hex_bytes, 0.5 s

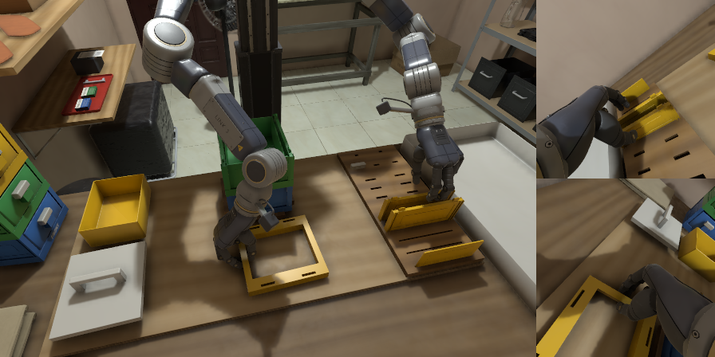R -71 597 345, 23 97 -10, -94 20 -27, 14, tips 15 31 125, 24 59 126, 7 62 125, -10 40 66, -21 39 59. L 350 500 470, 3 98 -17, -19 18 97, 48, tips 15 -18 125, 24 -81 126, 6 -82 125, -10 -40 66, -21 -39 59. Base. Camera 627, -2 70 71, 100 2 0

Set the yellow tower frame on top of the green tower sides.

800800800800800800FFF8068507E88007EF7F08007C5800800800800800800800800800800800800800C827FF79F8018018AF8028008A6801800800800800800800800800800
